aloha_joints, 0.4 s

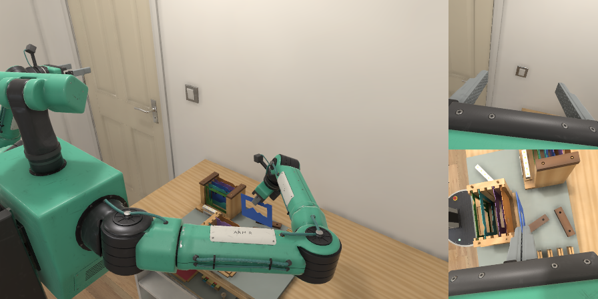R joints 82 55 -86 98 -73 68 -53, 603 -229 229, 0 49 -87, 100 1 1, 0. L joints 19 65 46 141 63 -85 -145, 420 455 627, 100 5 -7, 5 -100 5, 110. Torso joints 747. Base. Camera -220 -757 1009, 67 55 -50, 63 -78 -1
[0.327, 1.138, 0.798, 2.462, 1.104, -1.475, -2.531, 1.00, 1.423, 0.960, -1.509, 1.705, -1.271, 1.185, -0.922, 0.00, 0.747, 0.000, 0.000, 0.000]

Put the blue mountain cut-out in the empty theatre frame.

[0.325, 1.135, 0.798, 2.463, 1.102, -1.475, -2.532, 1.00, 1.475, 0.963, -1.544, 1.950, -1.360, 1.146, -0.654, 0.00, 0.748, 0.000, 0.000, 0.000]
